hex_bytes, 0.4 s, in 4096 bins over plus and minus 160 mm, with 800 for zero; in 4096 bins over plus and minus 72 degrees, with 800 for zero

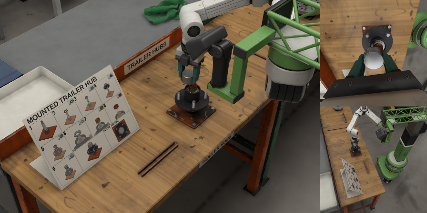R 113 1095 1367, 0 100 0, 84 1 -55, 51. Base. Camera 1280, 0 68 74, 100 0 0

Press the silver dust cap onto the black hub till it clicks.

8488B68608008008008E4800800800
